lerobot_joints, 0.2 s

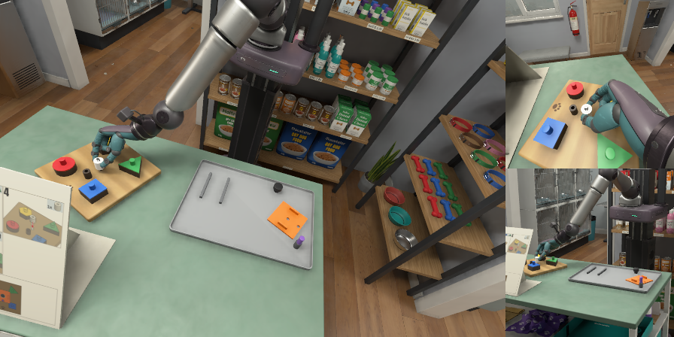R joints -9 71 -25 86 93 -23 24, 658 -212 58, 63 -13 -76, -20 -98 -1, 8, tips 17 32 124, 16 65 125, 6 45 63, -10 43 56, -22 42 51. Torso joints 830. Base. Camera 997 253 633, -69 -11 -72, -36 91 21
{"j1.pos": -9.4, "j2.pos": 71.3, "j3.pos": -25.4, "j4.pos": 85.5, "j5.pos": 92.7, "j6.pos": -22.6, "j7.pos": 24.0, "grip.pos": 8, "thumb_x.pos": 16.7, "thumb_y.pos": 32.1, "thumb_z.pos": 124.0, "index_x.pos": 16.1, "index_y.pos": 64.9, "index_z.pos": 125.2, "middle_x.pos": 6.3, "middle_y.pos": 45.0, "middle_z.pos": 62.9, "ring_x.pos": -10.1, "ring_y.pos": 43.0, "ring_z.pos": 55.9, "little_x.pos": -21.9, "little_y.pos": 41.6, "little_z.pos": 50.7, "t1.pos": 830.4, "forward.pos": 0.0, "left.pos": 0.0, "turn_left.pos": 0.0}

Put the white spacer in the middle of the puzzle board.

{"j1.pos": -9.4, "j2.pos": 72.4, "j3.pos": -25.4, "j4.pos": 84.9, "j5.pos": 92.3, "j6.pos": -22.7, "j7.pos": 24.9, "grip.pos": 0, "thumb_x.pos": 17.0, "thumb_y.pos": 40.6, "thumb_z.pos": 121.7, "index_x.pos": 17.2, "index_y.pos": 54.7, "index_z.pos": 122.5, "middle_x.pos": 6.3, "middle_y.pos": 45.0, "middle_z.pos": 62.8, "ring_x.pos": -10.2, "ring_y.pos": 43.3, "ring_z.pos": 55.7, "little_x.pos": -21.5, "little_y.pos": 41.6, "little_z.pos": 50.7, "t1.pos": 830.4, "forward.pos": 0.0, "left.pos": 0.1, "turn_left.pos": 0.0}
